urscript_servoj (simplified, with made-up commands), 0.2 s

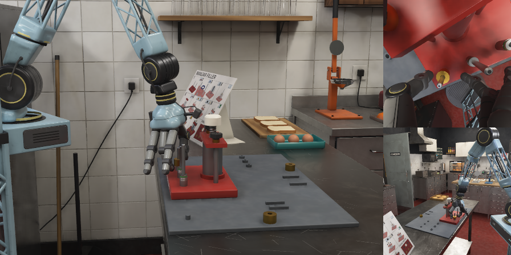R joints 36 21 -17 134 33 20 74, 393 -369 74, 16 -7 -98, -90 -42 -12, 64, tips 0 -45 176, 30 125 156, 0 42 178, -30 125 157. Torso joints 528. Base. Camera -505 -1506 465, 63 75 -20, 77 -64 0
servoj([0.6210, 0.3658, -0.2935, 2.3355, 0.5713, 0.3520, 1.3002])
rq_move(148)
set_thumb([0.000, -0.045, 0.176])
set_index([0.030, 0.125, 0.156])
set_middle([0.000, 0.042, 0.178])
set_ring([-0.030, 0.125, 0.157])
set_torso([0.528])
set_base([0.000, 0.000, 0.0000])

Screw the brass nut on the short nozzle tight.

servoj([0.6132, 0.3656, -0.2946, 2.3365, 0.5716, 0.3512, 1.3079])
rq_move(160)
set_thumb([0.000, -0.039, 0.176])
set_middle([0.000, 0.037, 0.178])
set_base([0.000, 0.000, 0.0001])
